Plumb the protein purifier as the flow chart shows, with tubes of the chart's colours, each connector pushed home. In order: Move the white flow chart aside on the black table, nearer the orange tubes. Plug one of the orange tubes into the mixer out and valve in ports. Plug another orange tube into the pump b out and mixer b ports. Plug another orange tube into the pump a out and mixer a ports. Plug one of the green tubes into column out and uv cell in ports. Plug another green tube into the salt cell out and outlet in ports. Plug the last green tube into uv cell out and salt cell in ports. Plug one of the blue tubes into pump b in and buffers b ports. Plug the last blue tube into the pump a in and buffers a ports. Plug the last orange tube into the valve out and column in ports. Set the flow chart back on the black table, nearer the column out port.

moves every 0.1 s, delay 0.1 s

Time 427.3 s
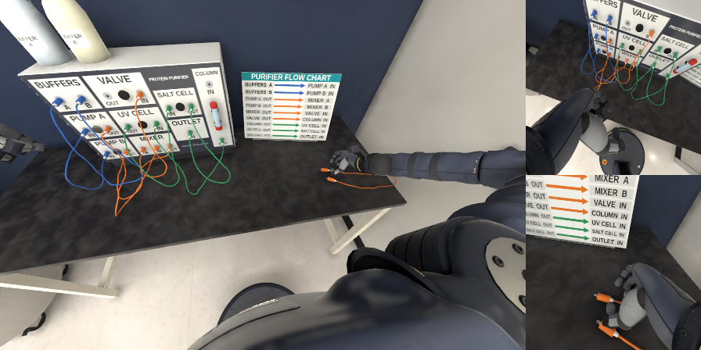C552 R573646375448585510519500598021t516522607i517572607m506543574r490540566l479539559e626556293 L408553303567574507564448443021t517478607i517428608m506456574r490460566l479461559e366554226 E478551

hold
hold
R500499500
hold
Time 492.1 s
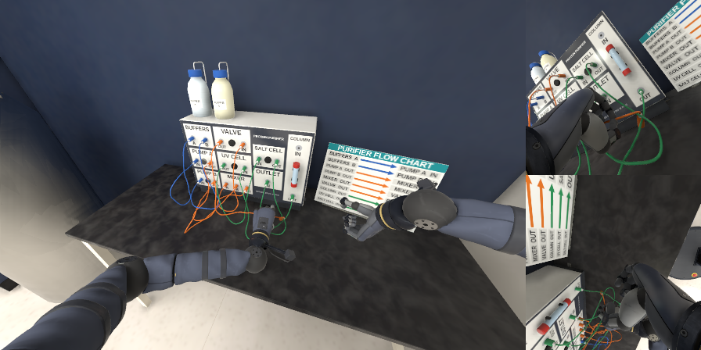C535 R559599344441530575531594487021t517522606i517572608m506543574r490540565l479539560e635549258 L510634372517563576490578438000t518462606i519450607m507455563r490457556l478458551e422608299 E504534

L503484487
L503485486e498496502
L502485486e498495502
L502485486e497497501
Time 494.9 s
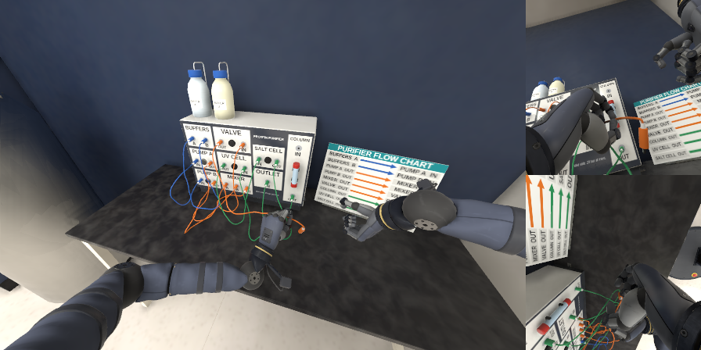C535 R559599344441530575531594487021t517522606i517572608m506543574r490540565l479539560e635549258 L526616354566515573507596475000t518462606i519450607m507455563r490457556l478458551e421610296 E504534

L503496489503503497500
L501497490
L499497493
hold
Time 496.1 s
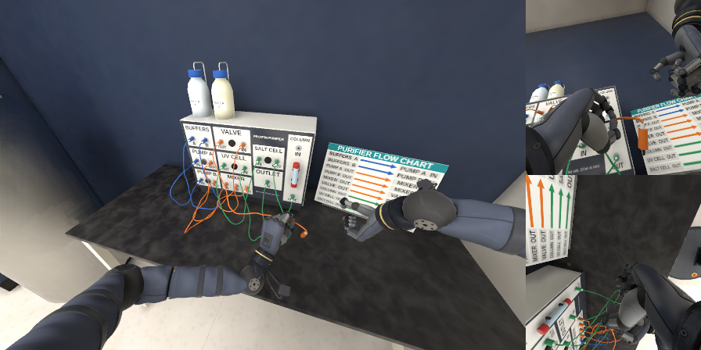C535 R559599344441530575531594487021t517522606i517572608m506543574r490540565l479539560e635549258 L527614350569511572509597477000t518462606i519450607m507455563r490457556l478458551e420611295 E504534

hold
R498502500494502500500
R497505500487505500500
R494510501479507501500e487486525
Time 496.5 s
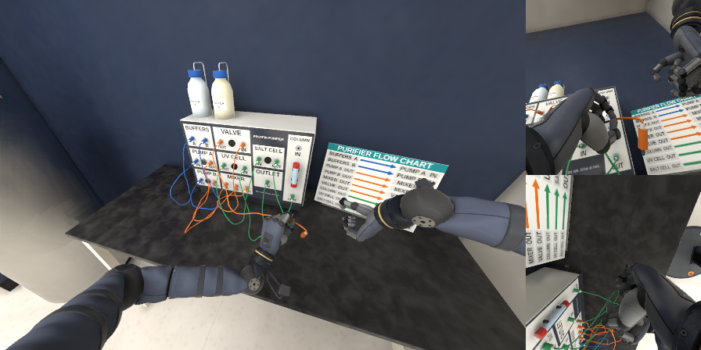C535 R559601344443536574531593478021t517522606i517572608m506543574r490540565l479539560e633548261 L526614350569511572509597477000t518462606i519450607m507455563r490457556l478458551e420611296 E504534

R490517501472508504500e483486531
R488521501467506510500
R488523501464504516500
R489523500465501522500
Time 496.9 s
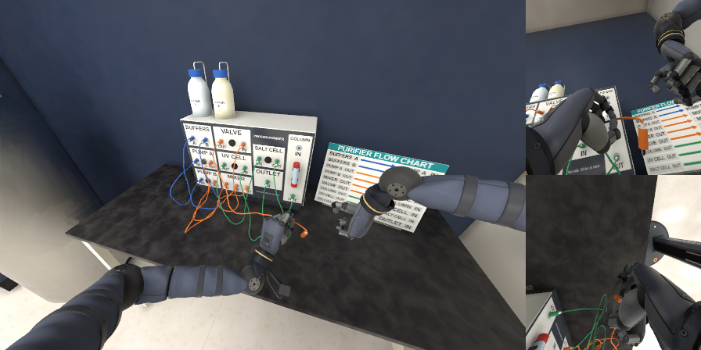C535 R554609343443560556516575436021t517522606i517572608m506543574r490540565l479539560e626546274 L527614350569511572509597477000t518462606i519450607m507455563r490457556l478458551e421611295 E504534

R490523499467499526500 L501500500
R490522499471498529500
R490520498475498531500
R491516498480499529500
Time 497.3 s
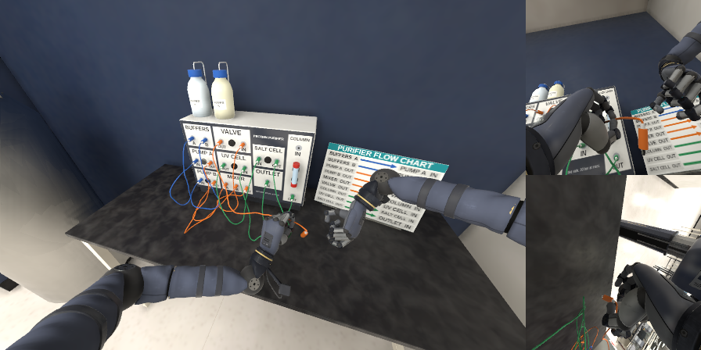C535 R549619342418550528494541409021t517522606i517572608m506543574r490540565l479539560e621560283 L527614350569511572509597477000t518462606i519450607m507455563r490457556l478458551e420611295 E504534

R492511499484500524500
R490505500490500516500
R488501500496500509500
R492498500
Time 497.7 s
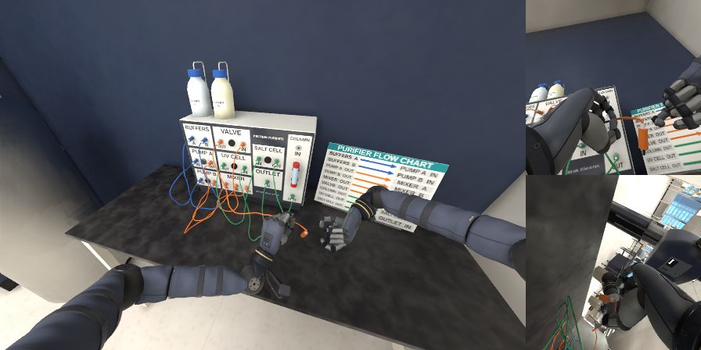C535 R544621341407531521486523404021t517522606i517572608m506543574r490540565l479539560e616570286 L527614350569511572509597477000t518462606i519450607m507455563r490457556l478458551e420611295 E504534

R497499500
R500499500500500500500
hold
hold
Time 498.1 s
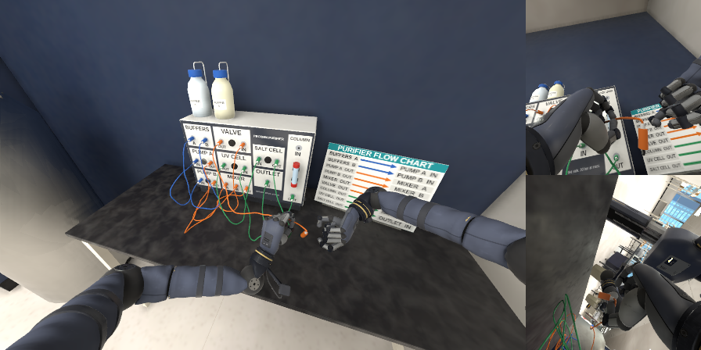C535 R543620341407531521486523404021t517522606i517572608m506543574r490540565l479539560e616570287 L527614350569511572509597477000t518462606i519450607m507455563r490457556l478458551e420611295 E504534

hold
hold
R496500498t500502500i500497500
R492500496499500501500t501505500i501495500
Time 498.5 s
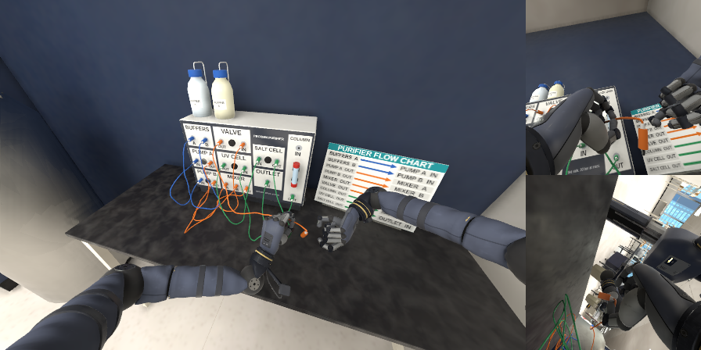C535 R543620341407531521486523404020t517522606i517571608m506543574r490540565l479539560e616570287 L527614350569511572509597477000t518462606i519450607m507455563r490457556l478458551e420611295 E504534

R487499496i501495500
R483498496499499502500
R482498498
R484497499t499498499i500498499l500500499e495496506
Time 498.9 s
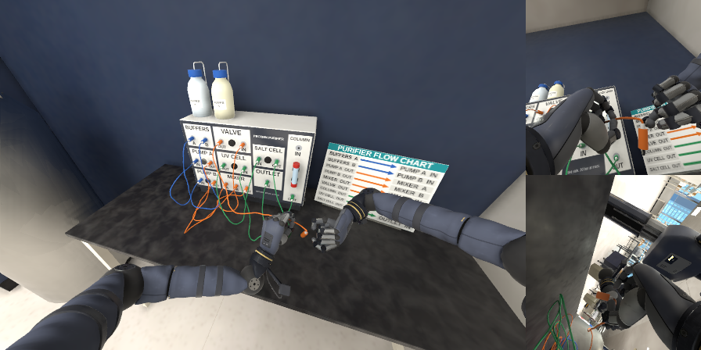C535 R536620340406529520486521403013t518527606i518567608m506543574r490540565l479539560e615571288 L527614350569511572509597477000t518462606i519450607m507455563r490457556l478458551e420611295 E504534

R488497500t499501499i500495498m500500498r500500499l500500498e495496506
R492497501t500498500i500499500m500500501r500500501l501500500
R496499500t500502500i500498500m500500499r499500500l501500500
Rt500501501i499502501m500500501r500500501l500500501
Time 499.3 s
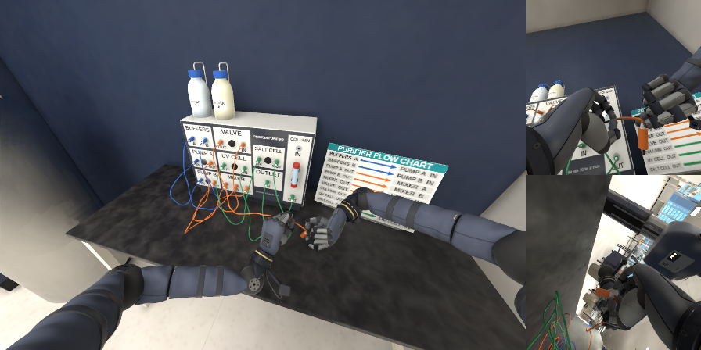C535 R533619340406529520486521403012t517526606i518564607m506543574r490540566l479539559e614571289 L527614350569511572509597477000t518462606i519450607m507455563r490457556l478458551e420611295 E504534

hold
hold
Ri500501500
hold
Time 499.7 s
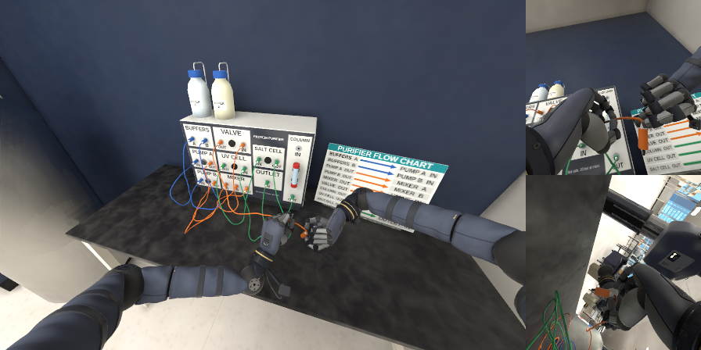C535 R533619340406529520486521403012t517528607i517566608m506543574r490540566l478539560e614571289 L527614350569511572509597477000t518462606i519450607m507455563r490457556l478458551e420611295 E504534

Rt501505500i501495500
hold
hold
Ri500495500
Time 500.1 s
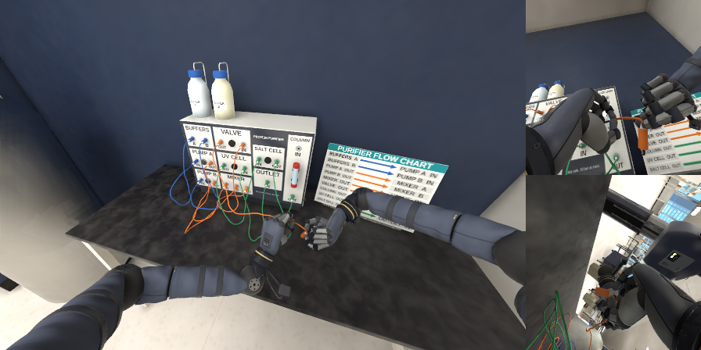C535 R533619340406529520486521403005t518532607i518561608m506543574r490540566l478539560e613571289 L527614350569511572509597477000t518462606i519450607m507455563r490457556l478458551e420611295 E504534

Rt500501500i500495500
Rt499502500i500495500
Rt500503500i501495500
Rt500503500i501495500
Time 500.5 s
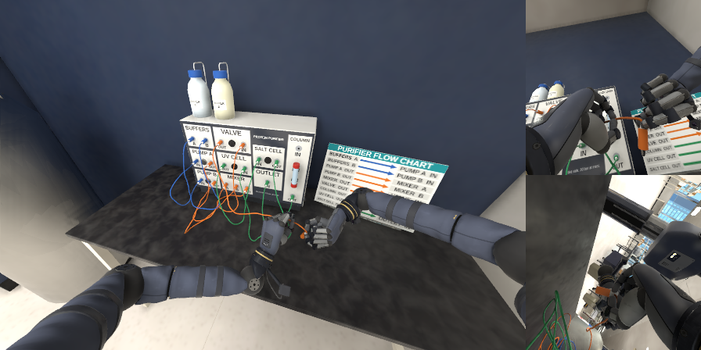C535 R533619340406529520486521403000t517535607i519556608m506543574r490540566l478539560e614571289 L527614350569511572509597477000t518462606i519450607m507455563r490457556l478458551e420611295 E504534

Rt500503500i501495500
Rt500500499i500499499
Rt500504497i500496497m500500499r500500499l500500499
Rt501508495i501492495m500500497r500500497l501500497
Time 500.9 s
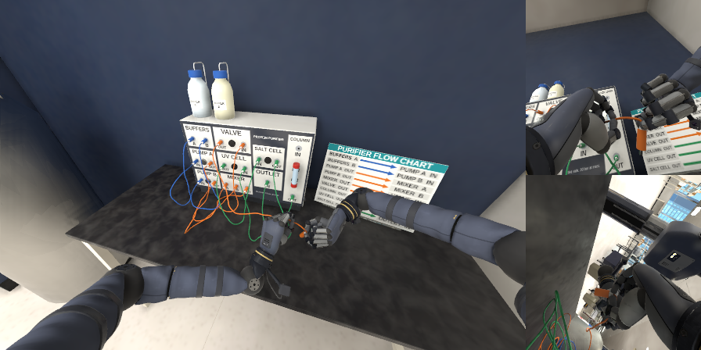C535 R533619340406529520486521403000t517535607i519553608m506543574r490540566l478539560e614571289 L527614350569511572509597477000t518462606i519450607m507455563r490457556l478458551e420611295 E504534

Rt501509496
Ri502492496m500500497r500500497l501501497
Rm500500497r500500497l501500497
Rm500500497l500500498
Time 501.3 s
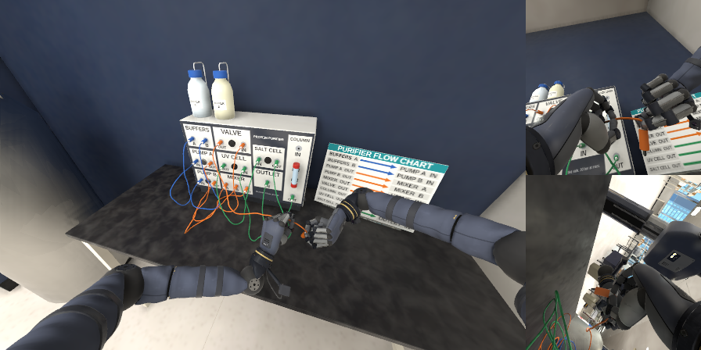C535 R533619340406529520486521403000t517537606i523552608m506543570r491540562l479540556e614571289 L527614350569511572509597477000t518462606i519450607m507455563r490457556l478458551e420611295 E504534

Rm500500497r500500497l500500498
hold
Rm500500497r499500497l500501498
hold
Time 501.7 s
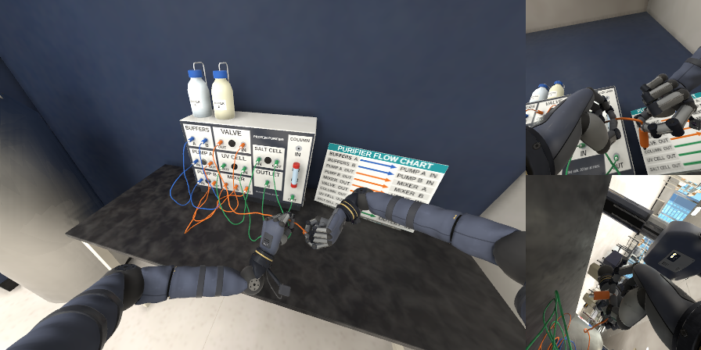C535 R533619340406529520486521403000t517537606i524551608m506543566r490540558l479540553e614571289 L527614350569511572509597477000t518462606i519450607m507455563r490457556l478458551e420611295 E504534

hold
Rt502507496i497494496r500501500
Rt501501498i495503498m500500503r500500503l501500502
Rt501494500i495511500m500500506r500499504l500499503
Rt500491502i496513500m500500509r500500507l501498504
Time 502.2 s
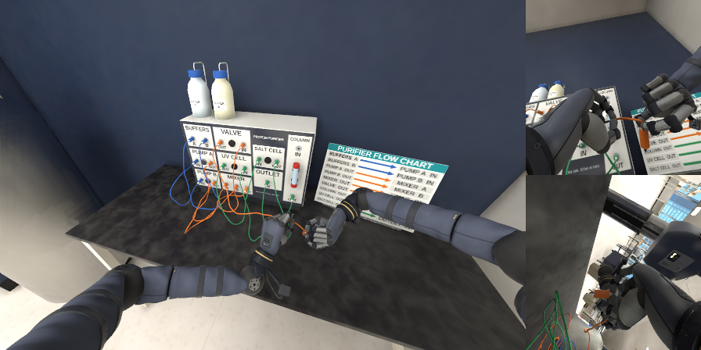C535 R533619340406529520486521403000t517536606i520554607m506543567r490540560l479540554e614571289 L527614350569511572509597477000t518462606i519450607m507455563r490457556l478458551e420611295 E504534

Rt500491503i498511501r500501504l501498503
Rt500496500m500500502r500501503l501499503
Ri500502500m500501501r500500502
hold
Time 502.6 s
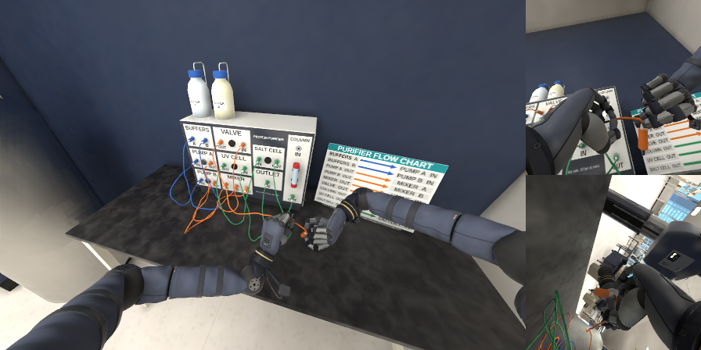C535 R533619340406529520486521403012t517528607i517566608m506543574r490540565l479538558e614571289 L527614350569511572509597477000t518462606i519450607m507455563r490457556l478458551e420611295 E504534

Rl500501501
hold
R500500500499502501500
R500500500498506502500
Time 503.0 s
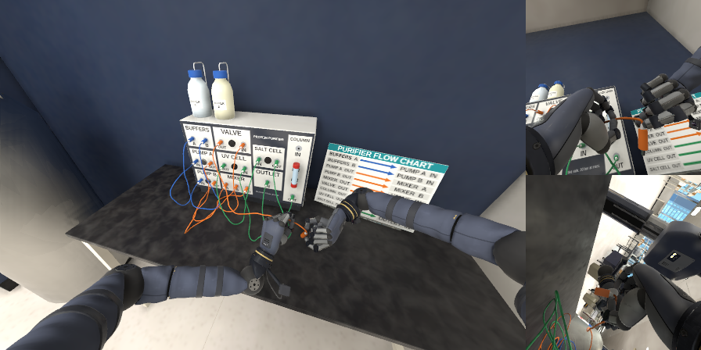C535 R533619340406529520486521403012t518528606i518567608m506544574r490540566l479539559e614571289 L527614350569511572509597477000t518462606i519450607m507455563r490457556l478458551e420611295 E504534

R500500499498510503500
R500500499497514505500
R500500499496518506500
R499499499496521507500
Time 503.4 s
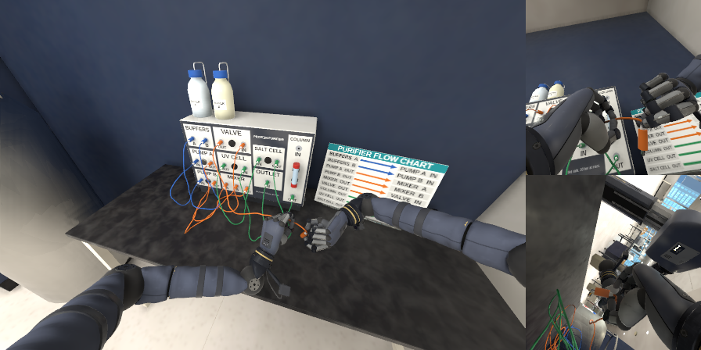C535 R533619340410525535468515406012t518528606i518567608m506544574r490540566l479539559e620573282 L527614350569511572509597477000t518462606i519450607m507455563r490457556l478458551e420611295 E504534

R499499499496520506500
R500500500496516505500
R500500500498510504500
R500500500499504502500
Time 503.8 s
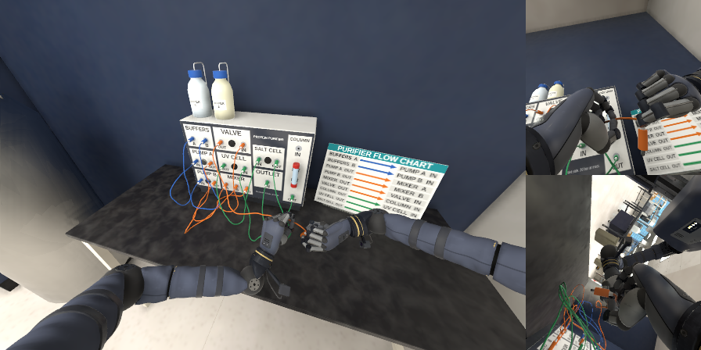C535 R533619341420521556444506417012t518528606i518567608m506544574r490540566l479539559e625576275 L527614350569511572509597477000t518462606i519450607m507455563r490457556l478458551e420611296 E504534

hold
R500500500500500500500
hold
hold
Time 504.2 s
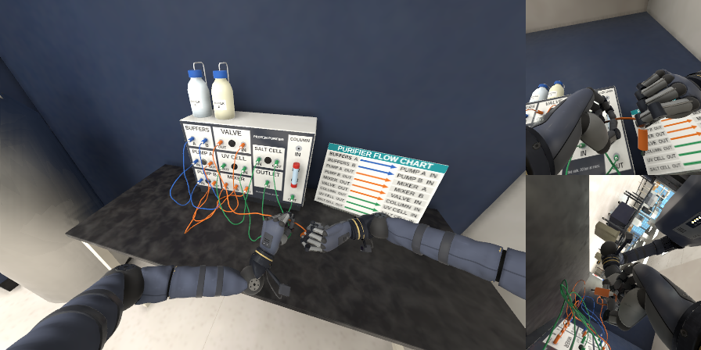C535 R533619341421520557442506418012t518528606i518567608m506544574r490540566l479539559e625576274 L527614350569511572509597477000t518462606i519450607m507455563r490457556l478458551e420611295 E504534

hold
hold
Rt500501500i500499500
Rt500505500i500495500
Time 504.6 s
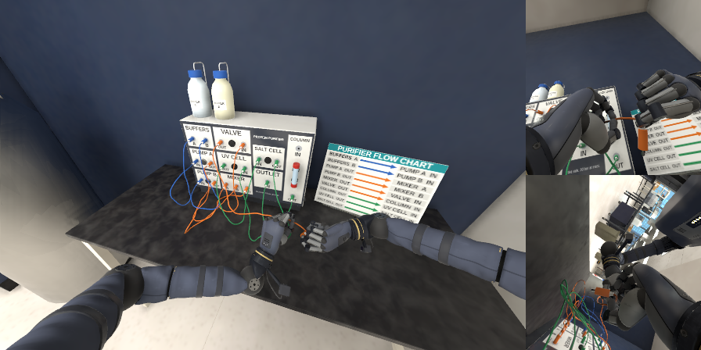C535 R533619341421520557442506418012t518528606i518567608m506544574r490540566l479539559e625576274 L527614350569511572509597477000t518462606i519450607m507455563r490457556l478458551e420611295 E504534

hold
R499500500i501495500
Ri501495500
Rt500501500i501495500
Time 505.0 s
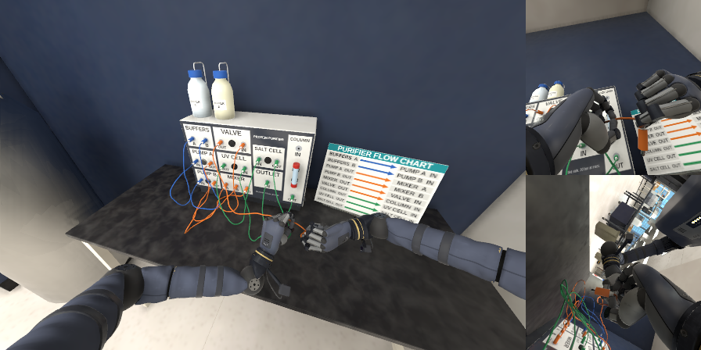C535 R533619341421520557442506418004t518533606i518560608m506544574r490540566l479539559e625576274 L527614350569511572509597477000t518462606i519450607m507455563r490457556l478458551e420611295 E504534

Rt500502500i500495500
Rt500503500i500495500
Rt500503500i500495500
Rt500503500i501495500
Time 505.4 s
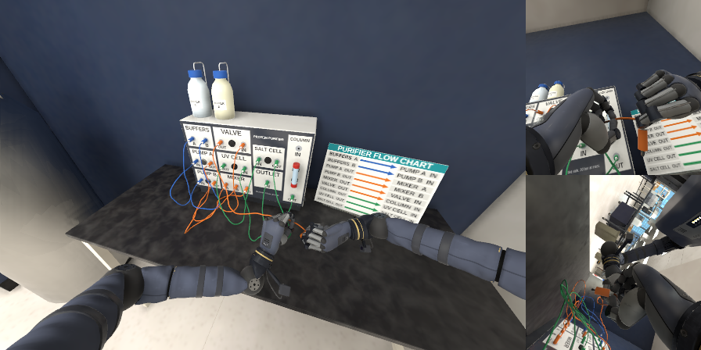C535 R533619341421520557442506418000t518535607i519555608m506544574r490540566l479539559e625576274 L527614350569511572509597477000t518462606i519450607m507455563r490457556l478458551e420611295 E504534

Rt500499499i500499499
Rt500503498i501496497m500500499r500500499
Rt501507496i502493495m500500497r500500497l500500498
Rt501509496i502492495
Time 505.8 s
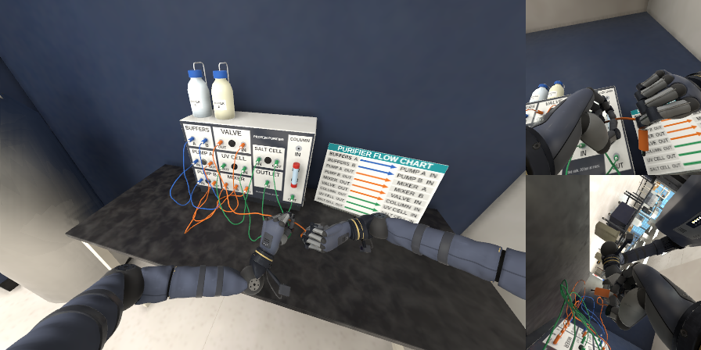C535 R533619341421520557442506418000t518536606i520553608m507544573r490540565l479539559e625576274 L527614350569511572509597477000t518462606i519450607m507455563r490457556l478458551e420611295 E504534

Ri501492496m500500497r500500497l501500497
Rm500500497r500500497
Rm500500497r500500497l501501498
Rm500500497r500500497l500500498
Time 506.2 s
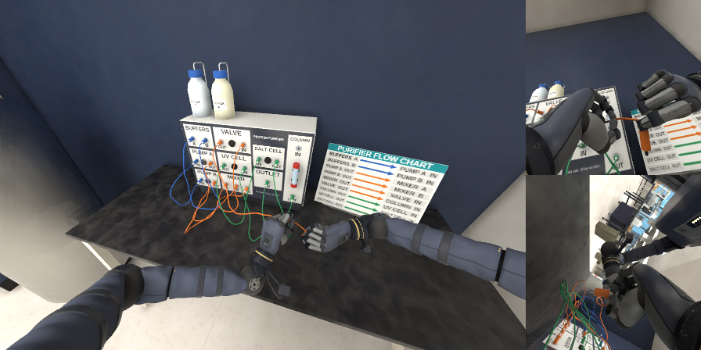C535 R533619341421520557442506418000t517537606i520552608m507544569r490540561l479539556e625576274 L527614350569511572509597477000t518462606i519450607m507455563r490457556l478458551e420611295 E504534

hold
Rm500500497r500500497l500500498
hold
Rm500500497r500501498l500501498
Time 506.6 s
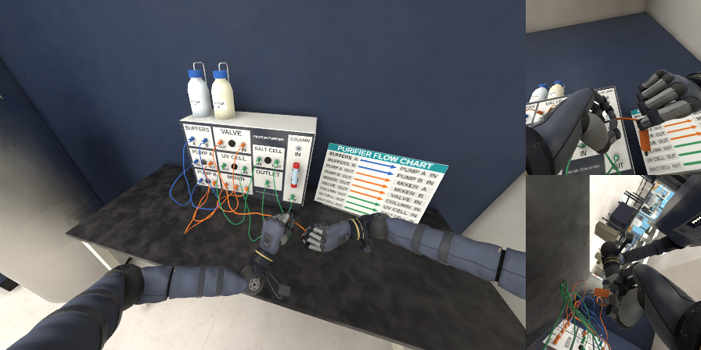C535 R533619341421520557442506418000t517537606i520552608m507544566r491540558l479540553e625576274 L527614350569511572509597477000t518462606i519450607m507455563r490457556l478458551e420611295 E504534

hold
Rm500501498l500501499
Rm500501498r499501499l500501499
hold
R500498501502500499500 Lt500495498i501504497m500500501r500501501
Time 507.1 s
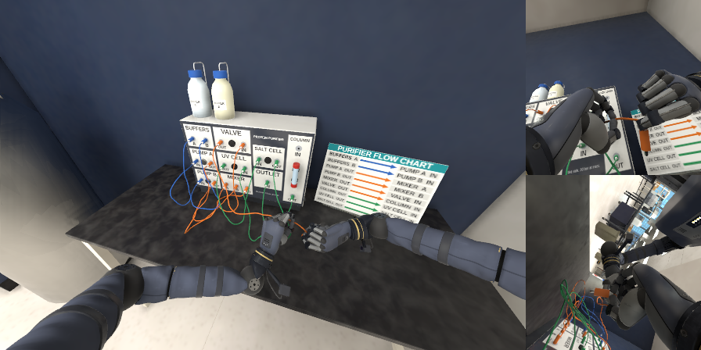C535 R533619341421520557442506418000t517537606i520552608m507545563r490541557l478541551e625576274 L527614350569511572509597477000t518462606i519450607m507455563r490457556l478458551e420611295 E504534

R500496503505499496500r500502499l500501499 L500500499t500504501i499493499m500500502r500500503l500501501
R499491507509498494500 L499500498t499513502i497482500m500501506r500502508l501502505
R498487512512498492500 Lt499516501i497480500m500503509r500502508l501502508
R498483516515497490500 L496499494t499513501i498485501m500501508r500502506
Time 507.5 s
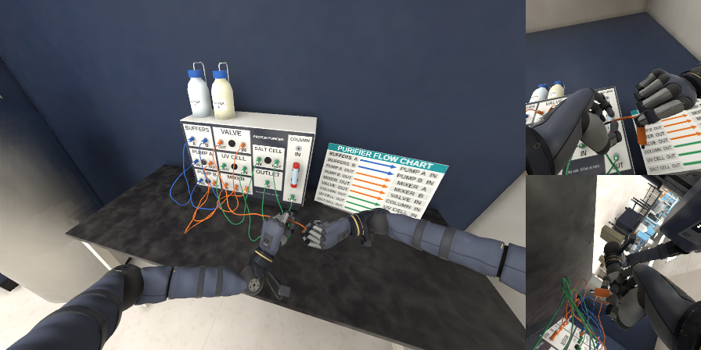C535 R532616344421519558445520419000t517537606i520552608m507545562r490543556l478542551e625573276 L526614349569511572509597477012t517472607i517434607m507457569r490459563l479461556e420611295 E504534

R498479519517497488500 L493497487t499506499i499494500m500500505r500501503
R497475522519497487500e495475512 L486495480499498501500t500502499e483499494
R496471525520497486500 L479493475497497502500e476497491
R496469527521498486500 L466491481494494504500e466493487
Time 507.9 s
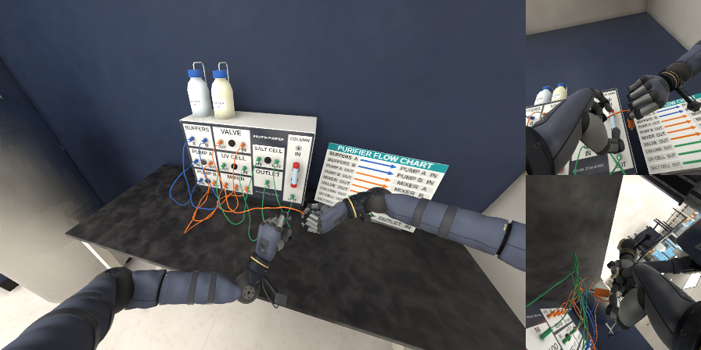C535 R531605354422518559456551426000t517537606i520552608m507545562r490543556l478542550e622563280 L521612341567513573508597475021t517478606i517428608m507457574r490460566l479461559e413610292 E504534

R496469527522498486500 L453489493492491507500e458486484
R497469528522499485500 L445487503490489509500e454478483
R497468528522499485500 L443487507489488509500e455473482
R496468528522499485500 L443487508489488510500e457468482
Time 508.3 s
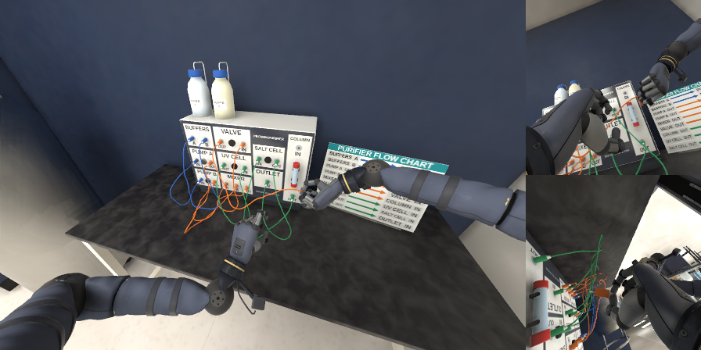C535 R530591366423514563472580447000t517537606i520552608m507545562r490543556l478542550e619552285 L498608341552532579502592462021t517478606i517428608m507457574r490460566l479461559e394602285 E504534

R497468529522500486500 L444486507489489511500e460464481
R497470529519501487500 L445486506490489511500e463462479
R497476528516501489500 L447487505490490511500
R497483526513501491500 L452487505491491510500
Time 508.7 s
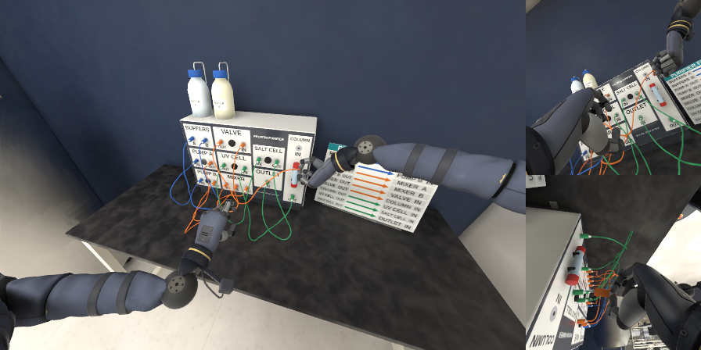C535 R528579378426510566489596473000t517537606i520552608m507545562r490543556l478542550e612542289 L474603344533551579494585448021t517478606i517428608m507457574r490460566l479461559e378586276 E504534

R497488523510500493500 L459489504493492509500
R498492520507500496500 L469492503494494507500
R499497516504501498500 L479494501495495506500
R499500510 L488496500497497504500
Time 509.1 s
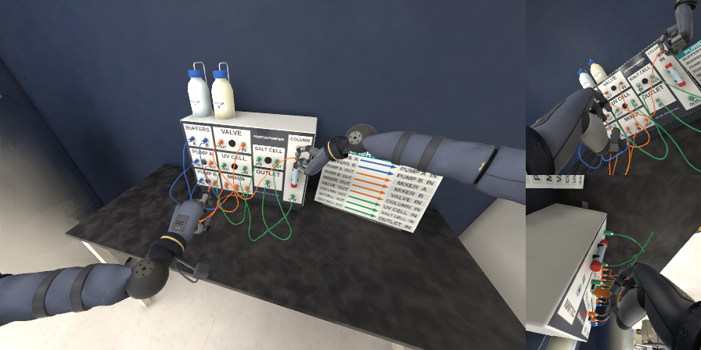C535 R527575387426508567496599484000t517537606i520552608m507545562r490543556l478542550e607540293 L459600345519562576490579439021t517478606i517428608m507457574r490460566l479461559e371576267 E504534

L495499500499498502500
hold
R500500500
hold
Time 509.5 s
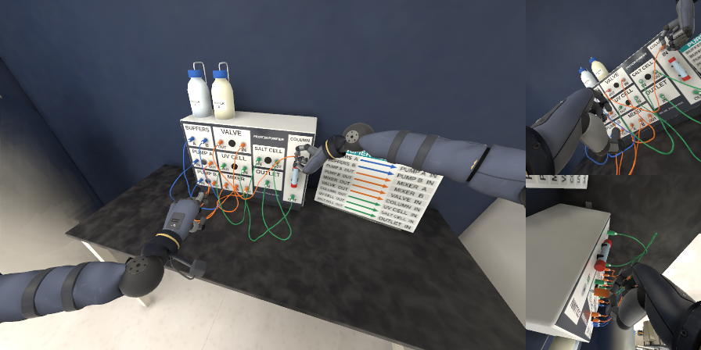C535 R527575388427508568496599484000t517537606i520552608m507545562r490543556l478542550e606541294 L458599345517563576490578438021t517478606i517428608m507457574r490460566l479461559e371576267 E504534

hold
R501500502
R502500505
R502500506
R502500506
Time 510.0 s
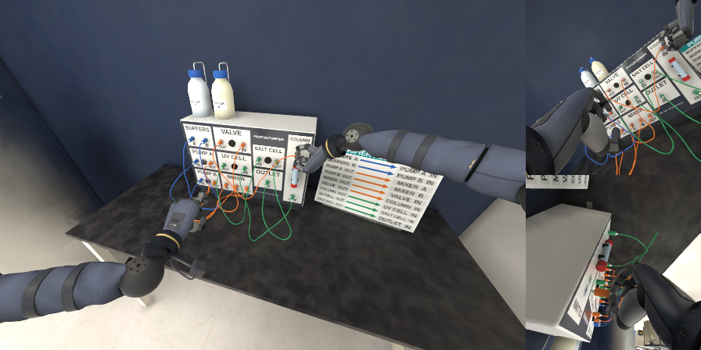C535 R528576390427507568495599484000t517537606i520552608m507545562r490543556l478542550e606541294 L458599345517563576490578438021t517478606i517428608m507457574r490460566l479461559e371576267 E504534

R502499505
R502498504
R503498505
R503499505
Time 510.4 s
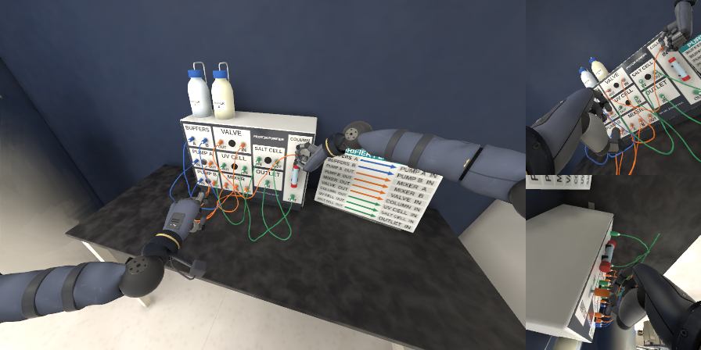C535 R528575392427508568496599484000t517537606i520552608m507545562r490543556l478542550e605542295 L458599345517563576490578438021t517478606i517428608m507457574r490460566l479461559e371576267 E504534

R503500505500500500500
hold
hold
hold
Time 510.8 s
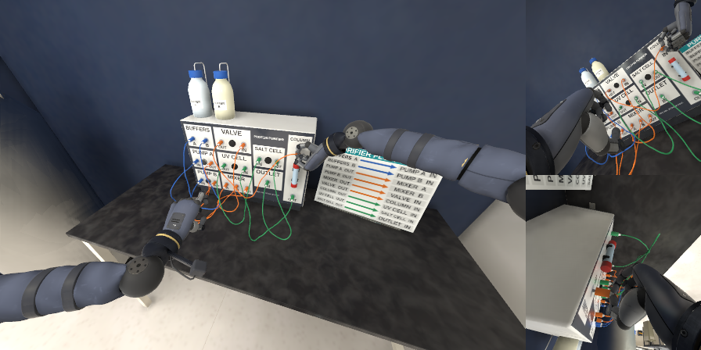C535 R529575392427508567496599484000t517537606i520552608m507545562r490543556l478542550e605542296 L458599345517562576490578438021t517478606i517428608m507457574r490460566l479461559e371576268 E504534

hold
R503500506
R504500508
hold
hold
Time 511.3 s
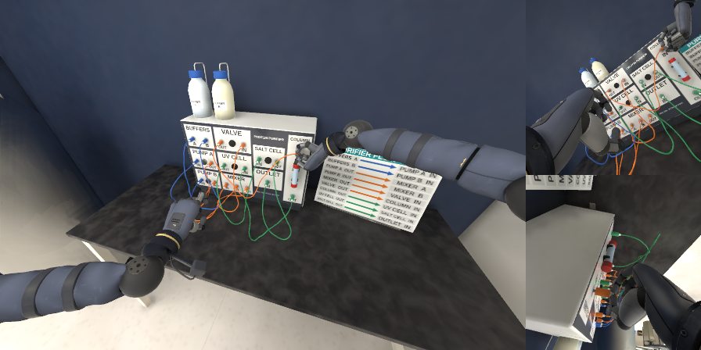C535 R529575393426508567496599484000t517537606i520553608m507545562r490543556l478542550e604543297 L458599345517562576490578438021t517478606i517428608m507457574r490460566l479461559e371576268 E504534

hold
R506501509
R507501511
hold
